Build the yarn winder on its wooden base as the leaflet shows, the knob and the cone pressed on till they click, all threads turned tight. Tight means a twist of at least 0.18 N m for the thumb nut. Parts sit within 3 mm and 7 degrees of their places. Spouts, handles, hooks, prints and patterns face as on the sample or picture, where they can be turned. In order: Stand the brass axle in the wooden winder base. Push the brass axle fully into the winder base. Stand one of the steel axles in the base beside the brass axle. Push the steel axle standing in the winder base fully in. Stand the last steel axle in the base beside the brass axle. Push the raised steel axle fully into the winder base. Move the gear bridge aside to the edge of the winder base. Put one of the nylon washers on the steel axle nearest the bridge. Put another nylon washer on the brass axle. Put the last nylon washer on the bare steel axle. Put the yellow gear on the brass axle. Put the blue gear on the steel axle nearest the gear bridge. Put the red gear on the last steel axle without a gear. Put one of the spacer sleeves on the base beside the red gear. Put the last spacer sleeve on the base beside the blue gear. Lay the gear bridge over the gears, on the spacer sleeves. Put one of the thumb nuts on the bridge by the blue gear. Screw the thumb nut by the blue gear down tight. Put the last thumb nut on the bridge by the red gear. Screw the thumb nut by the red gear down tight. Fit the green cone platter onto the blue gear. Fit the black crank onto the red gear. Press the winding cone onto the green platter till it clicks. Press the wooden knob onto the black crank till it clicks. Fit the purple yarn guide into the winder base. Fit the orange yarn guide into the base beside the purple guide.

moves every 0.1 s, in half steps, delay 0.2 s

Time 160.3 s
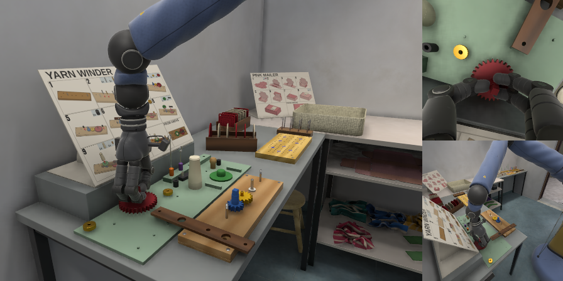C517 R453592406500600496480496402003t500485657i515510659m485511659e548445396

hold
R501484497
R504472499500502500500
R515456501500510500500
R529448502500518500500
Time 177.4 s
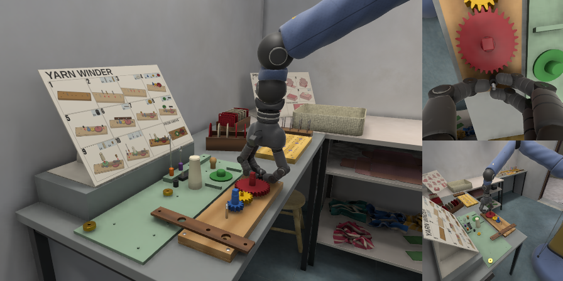C517 R537591436498600507424493564003t500485658i515515661m485506657e626447393

hold
hold
Ri500491496m500499500
hold
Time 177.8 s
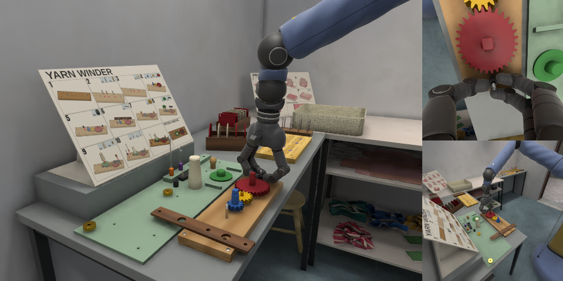C517 R537591436498600507424494564003t500485658i515515661m485506657e626447393

hold
Rt500504498i500494497
Rt500501499i500498499
Rt500499500i500501500m500501500
Rt500497500i500502500m500503500
Rt500496500i500504500m500505500
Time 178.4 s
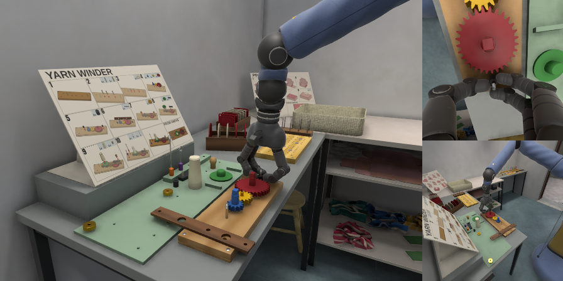C517 R537591436498600507424494564003t500485658i515515661m485505657e626447393

Rt500495500i500505500m500507501
Rm500510502
Ri500501500m500509502
Rm500507501
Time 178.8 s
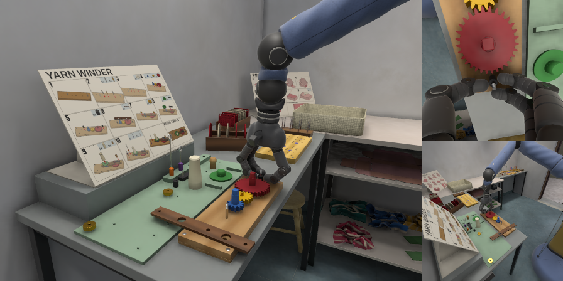C517 R537591436498600507424494564011t500480659i515519661m485509658e626447393

hold
R501494497
R501484497t500501500
R499472498
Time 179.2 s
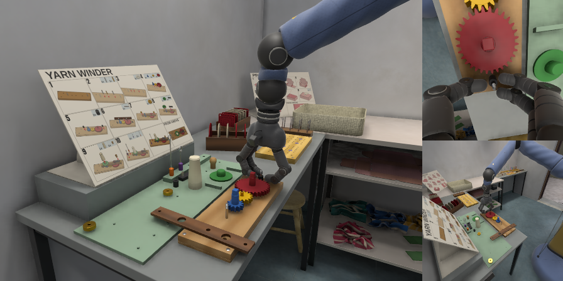C517 R537591436498600507424494564018t500478658i515520661m485519659e626447393

R499454498500498500500
R492442497500494500500
R473432496500482500500
R455432494500470500500e474468493
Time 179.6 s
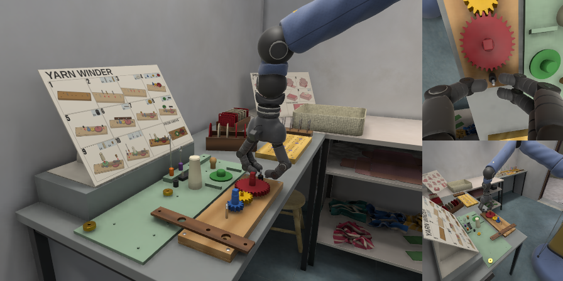C517 R537586436498600507424494564018t500479658i515520661m485519659e626444391

R442444495500464500500e461474500
R438458494498464501500e458486508
R440470493498464501500e457490510
R442474495499462503500e454492509
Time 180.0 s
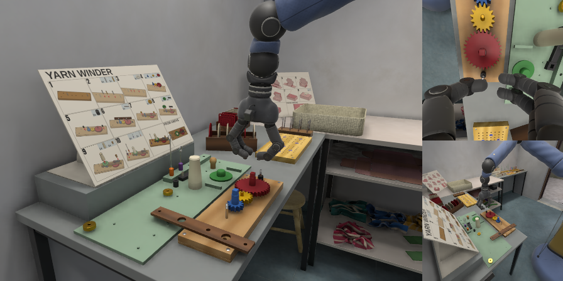C517 R528573435496600507413494548018t500479658i515520661m485519659e622437389

R444476494499462503500e454490507
R446478493499464503500
R446478493501464502500
R447480495500462500500
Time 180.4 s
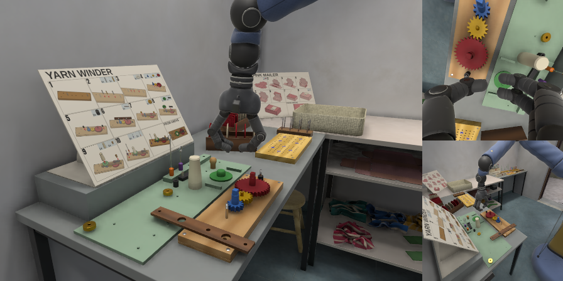C517 R515568434495600504403494523018t500479658i515520661m485519659e612433390

R448478494500462500500
R448480494499462503500
R450484494499464503500
R448484494498464501500
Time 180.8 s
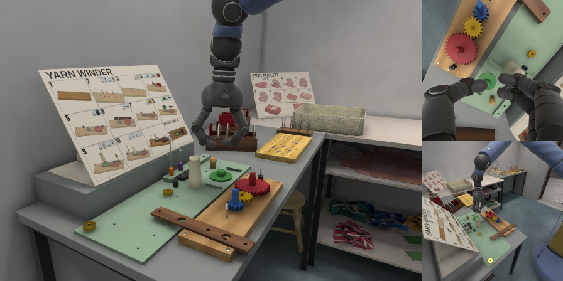C517 R503564433494600502400494495018t500479658i515520661m485519659e601429390

R446488493500462500500e434486496
R447492495500462500500e434488496
R444498494499464503500e433494498
R447508495499464503500e432502503
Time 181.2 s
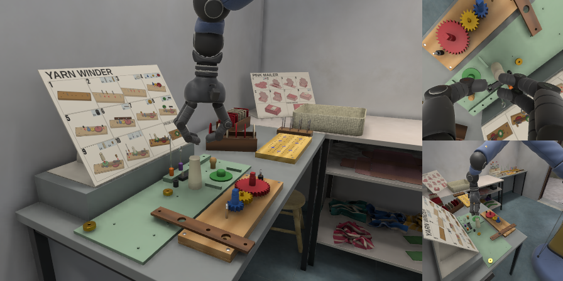C517 R491562432494600499405494468018t500479658i515520661m485519659e589425389

R451522495500462500500
R459538494500464500500
R473554496501464502500
R488564496501464502500
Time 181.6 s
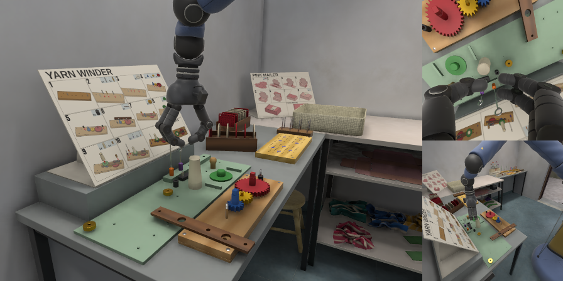C517 R480564431495600497418494443018t500479658i515520661m485519659e574423388

R499570498501466502500
R501570497500470500500
R501554497500480500500
R499534498501490502500
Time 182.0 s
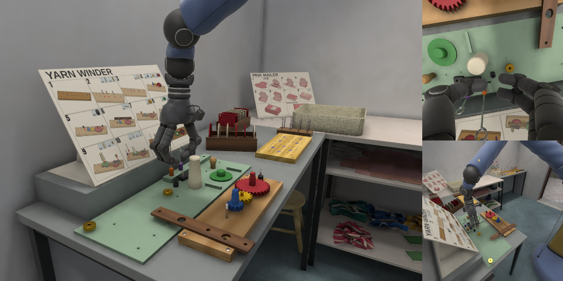C517 R476578431496600495436494424018t500479658i515520661m485519659e564428390

R503514497
R503502497
R501496497500500500500
hold
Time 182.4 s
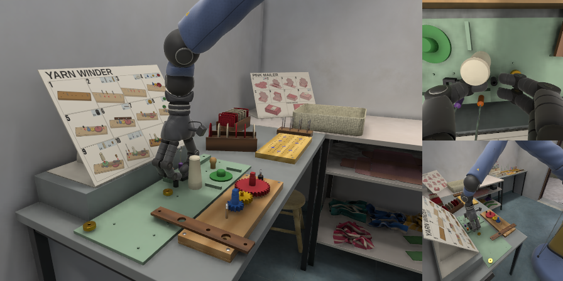C517 R476588431497600494443494418018t500479658i515520661m485519659e560432392

hold
R498512494
R496524491
R497528493502498499500
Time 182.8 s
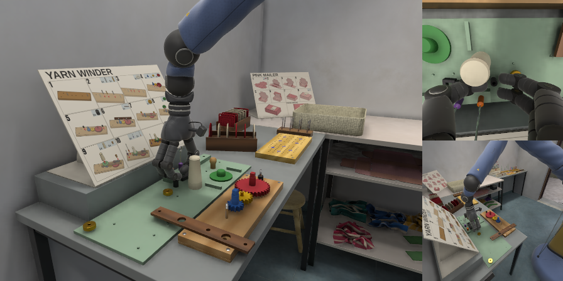C517 R476588431497600494444494418018t500479658i515520661m485519659e560433392

R500522496
R501510497
hold
hold
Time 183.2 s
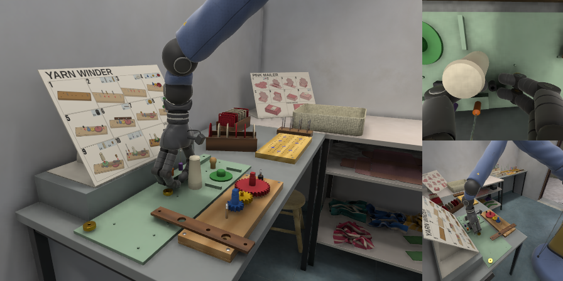C517 R475594430497600495444494417018t500479658i515520661m485519659e557436394

Rt500505500i500494499m500496500
hold
Ri500495500m500496501
Rt500503500i500495500m500496500
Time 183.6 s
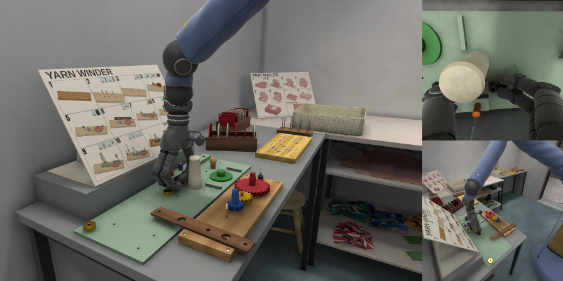C517 R475594430497600495444494417016t500480658i515519660m485519659e558436394

Rt500498500i500495500m500501500
Ri500495500
Ri500495500
Rt500503499i500500499m500497499
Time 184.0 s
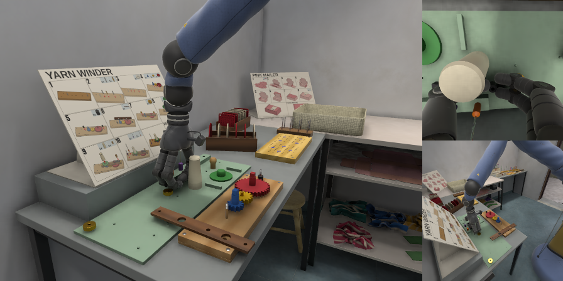C517 R475594430497600495444494417008t500484659i515512660m485516660e558436394

Rt500505498i500499499m500495499
Rt500504500i500498500m500497500
Rt500501500i500499500m500499500
Rt500502498i500498499m500498498
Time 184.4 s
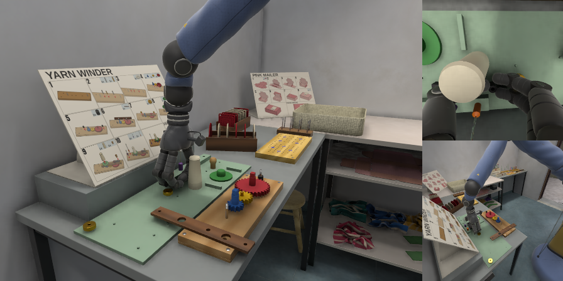C517 R475594430497600495444494417006t500484658i515509659m485515660e557436394

Rt500505497i500497498m500496497
hold
Rt500505498i500497499m500494498
hold
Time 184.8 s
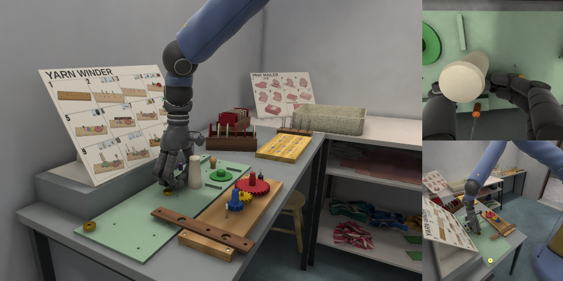C517 R475594430497600495444494417004t500485658i515506659m485516660e557436394

Rt500505498i500498500
Rm500493497
hold
R501490497
R501478497
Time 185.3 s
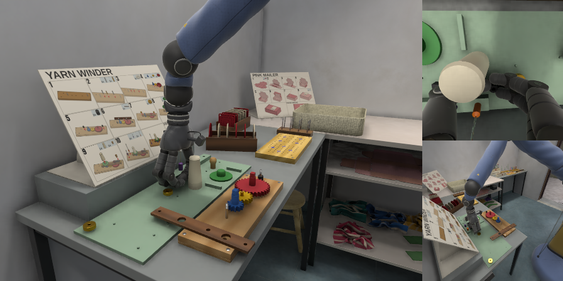C517 R475594430497600495444494417001t500486658i515503658m485516660e557436394

R501462497e499486492
R501444497e503476486
R502424495e512468482
R503404492500502500500e518458476
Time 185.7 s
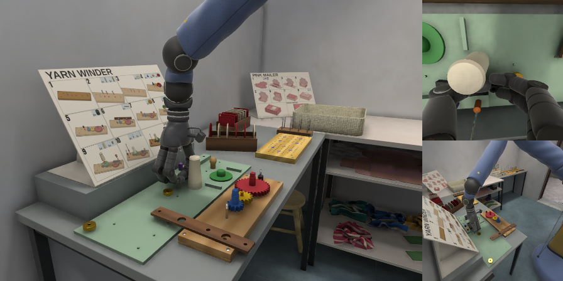C517 R475590430497600495444494417001t500486658i515503658m485516660e559433393

R514400480500506500500
R531410458499514498500
R546432435499520498500
R555456421499526498500
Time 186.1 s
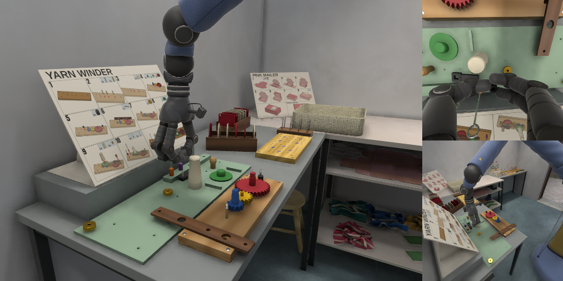C517 R476572428497600495443494418001t500486658i515503658m485516660e565423387

R561478414497532499500
R563492409497534499500e581502499
R563502407499534498500e575506499
R561508408499534498500e567512502
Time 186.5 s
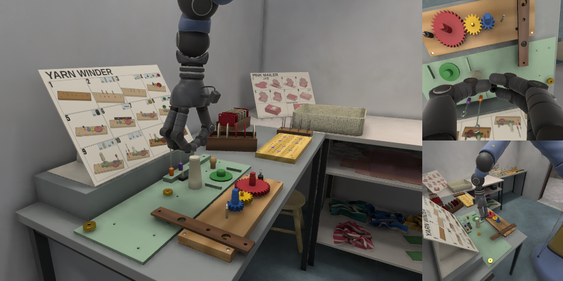C517 R487562414496600496428494430001t500486658i515503658m485516660e583418384

R561522410497534499500e563520508
R559536415497532499500
R550550429499526498500
R534558450500520500500
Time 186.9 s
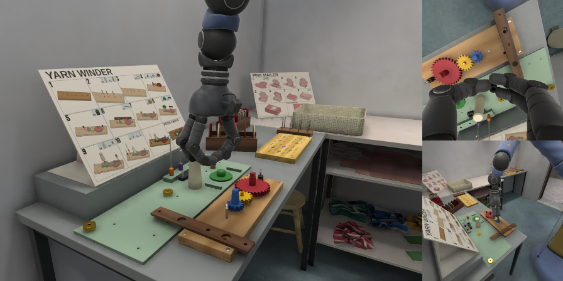C517 R500564395495600497413494451001t500486658i515503658m485516660e599419383

R518554469500512500500i500499500m500492497
R509542484497506499500
R503524492
R501508497500502500500
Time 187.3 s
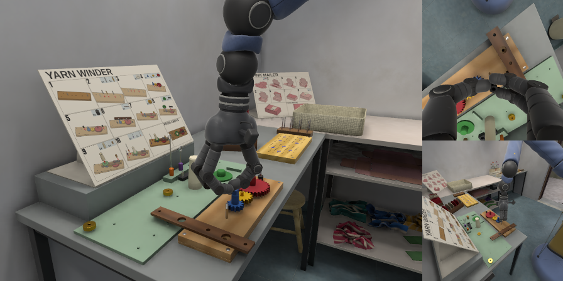C517 R508576384494600498407494465001t500486658i515503658m485516660e603426387

hold
R501496497
hold
R502498499503500503500
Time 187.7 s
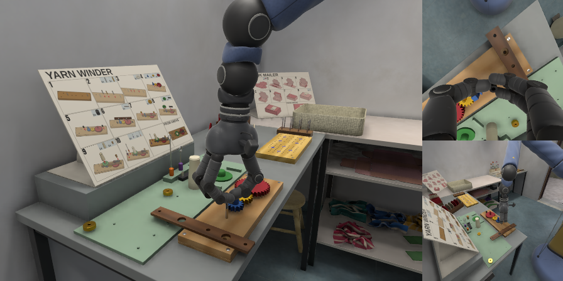C517 R508580384495600498406494466001t500486659i515502658m485516661e602428389

R503498501507500506500
R504500500507500508500
R504502500507500506500
R504504499506500504500
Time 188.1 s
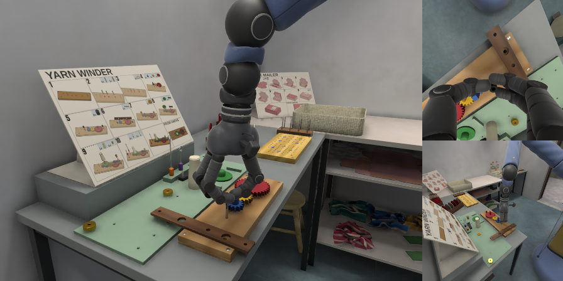C517 R509580384493600500406493466001t500486659i515502658m485516661e604429389

R501504497
R501502497
R501502497e497504503
R501502497t500506498m500491496e497504503
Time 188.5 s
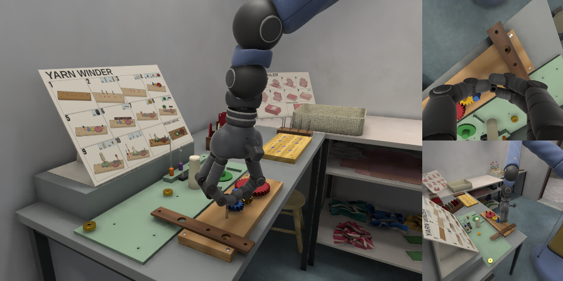C517 R509581384489599504406491466001t500486659i515502658m485516661e606430389

R501504497t500505498m500492496e500508504
R499504498t500504498i500501500e500512506
R499506498t500502499i500502501m500494497e499512509
R501508497e499512509
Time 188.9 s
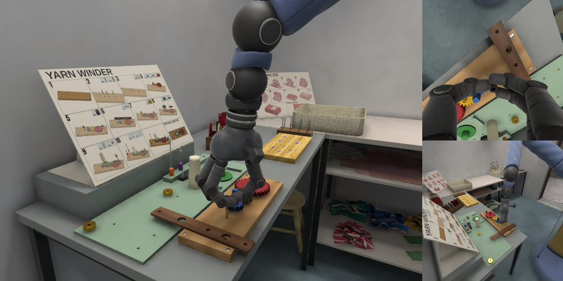C517 R509582384490599504406491466001t500486659i515502658m485516661e606430390

R501508497
R501508497
R499508498
R501510497
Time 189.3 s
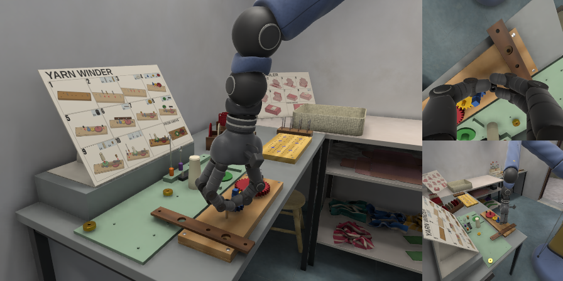C517 R509584385489599504406491466002t500485659i515504659m485516661e605432391

R501508497t500503498
R501508497
R499508498t500504498
R501508497
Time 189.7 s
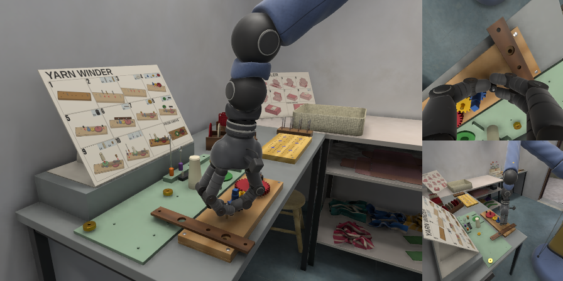C517 R509587385490599504406491466002t500485659i515504659m485515660e604433392

R501508497
R501510497
R501510497
R501506497
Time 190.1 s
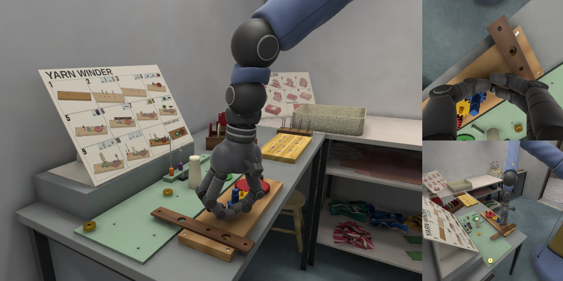C517 R509589385489599504406491466002t500485659i515504659m485515660e603435393

R499502498t500503499
hold
Rt500504499i500499500
Rt500505498m500493497
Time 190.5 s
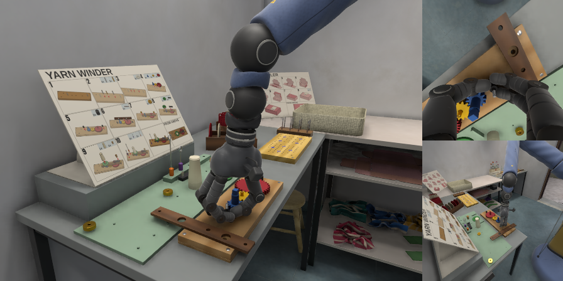C517 R509591385489599504406491466001t500485659i515504659m485515660e603436394

Ri500498499
Rt500506497
R501496497m500492497
hold
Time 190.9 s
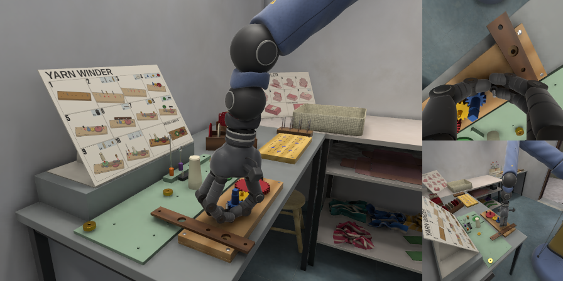C517 R509591385489599504406491466001t500485659i515503658m485515660e602436394

hold
Rm500492496
hold
hold
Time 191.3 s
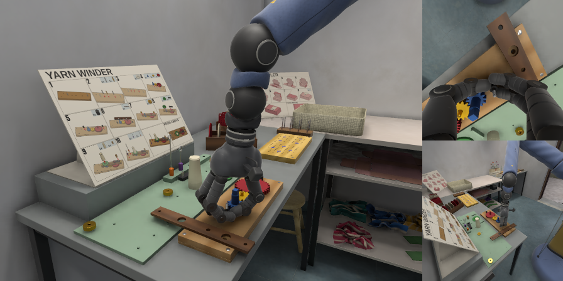C517 R509591385489599504406491466000t500486659i515502658m485515660e603436394

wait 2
Rt500504498m500494498
Rt500501499m500498499
Rt500499500i500501500m500501500
Rt500498500i500503500m500502500
Rt500496500i500504500m500503500
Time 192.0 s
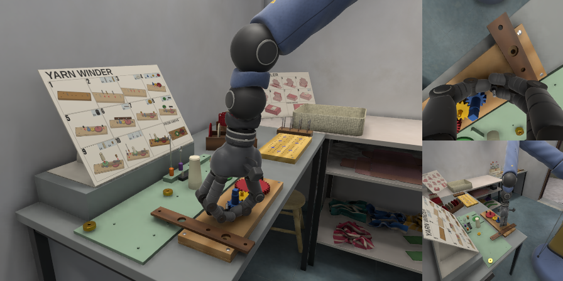C517 R509591385489599504406491466001t500485659i515502658m485516660e603436394

Rt500495500i500506501m500504500
Rt500494500i500514502m500506500
Rt500497500m500503500
Ri500510501m500499500
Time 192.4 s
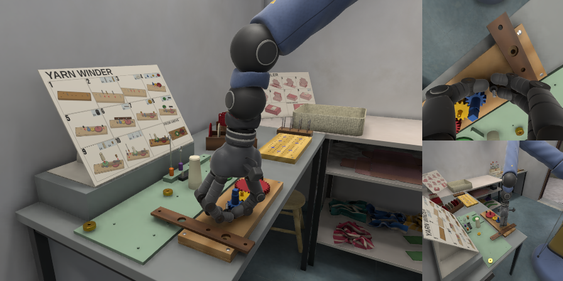C517 R509591385489599504406491466010t500481659i515507658m485519661e603436394

hold
R501494497
R501486497
R500474496500498500500
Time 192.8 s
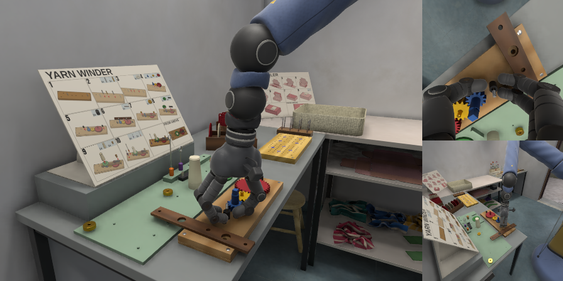C517 R509591385489599504406491466018t500478659i515519660m485520660e603436394

R499454496500494500500
R496440495499488498500t500496500i500504500m500504500
R483440489499478496500t500491500i500509500m500509499
R472450483498468494500t500492500e467464483
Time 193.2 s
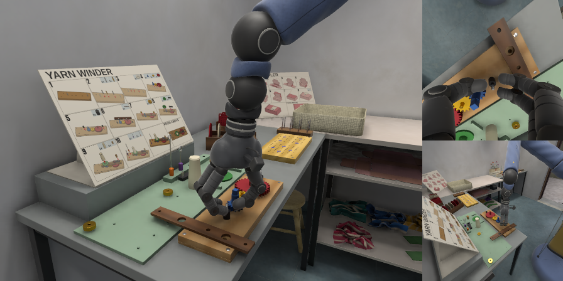C517 R509584385489599503407491463019t500478659i515519660m485520660e605433392

R462470480500462494500e449470490
R460486479500460494500m500502500e438480496
R461502477500460494500e434488502
R462510478500462496500e430492502
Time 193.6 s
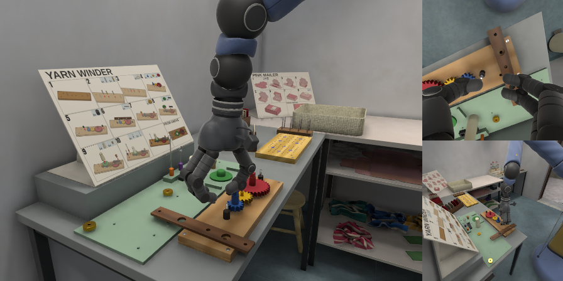C517 R502576381493600501419495442035t500470659i515528660m485528660e599425387

R467524481500462496500e427500505
R474536482500464496500e428510509
R482540488499474498500
R492532495500484500500
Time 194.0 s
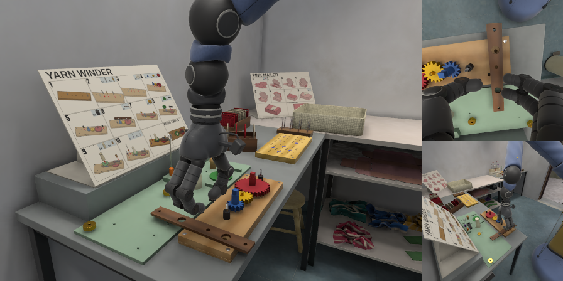C517 R495580377498600499438498421036t500470659i515528660m485528660e583422387

R501516497
hold
R500496496500500500500
hold
